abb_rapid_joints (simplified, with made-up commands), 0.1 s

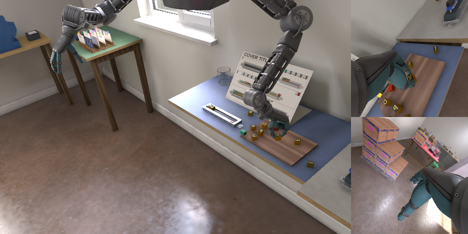R joints 37 46 -37 108 36 -78 39, 583 -253 430, 0 0 -100, 100 0 0, 96, tips 15 -12 123, 21 106 124, 4 106 125, -13 107 122. L joints -37 44 -7 94 18 -83 155, 116 529 70, 1 1 -100, 73 -68 0, 10, tips 15 -29 124, 15 -63 125, 7 -44 64, -10 -41 57. Torso joints 667. Base. Camera 1063 957 891, -54 -63 -56, -68 72 -14
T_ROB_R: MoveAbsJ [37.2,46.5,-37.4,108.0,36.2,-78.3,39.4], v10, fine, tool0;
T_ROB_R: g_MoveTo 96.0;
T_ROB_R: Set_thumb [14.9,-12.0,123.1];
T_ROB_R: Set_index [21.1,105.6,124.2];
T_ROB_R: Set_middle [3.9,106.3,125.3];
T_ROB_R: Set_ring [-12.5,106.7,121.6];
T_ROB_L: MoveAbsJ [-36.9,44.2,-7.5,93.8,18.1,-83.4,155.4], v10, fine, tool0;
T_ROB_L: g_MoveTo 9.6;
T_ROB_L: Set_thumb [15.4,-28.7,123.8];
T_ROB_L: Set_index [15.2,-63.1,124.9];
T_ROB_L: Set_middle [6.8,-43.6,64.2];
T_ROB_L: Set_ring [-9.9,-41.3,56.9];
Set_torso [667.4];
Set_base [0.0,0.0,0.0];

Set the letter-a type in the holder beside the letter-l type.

T_ROB_R: MoveAbsJ [37.3,46.4,-37.4,108.0,36.1,-78.4,39.5], v10, fine, tool0;
T_ROB_L: MoveAbsJ [-41.4,45.9,-14.7,102.1,7.3,-80.2,153.2], v400, fine, tool0;
T_ROB_L: g_MoveTo 0.0;
T_ROB_L: Set_thumb [16.5,-42.1,120.2];
T_ROB_L: Set_index [17.2,-50.5,120.8];
T_ROB_L: Set_middle [6.8,-44.6,63.2];
T_ROB_L: Set_ring [-9.9,-42.3,55.9];
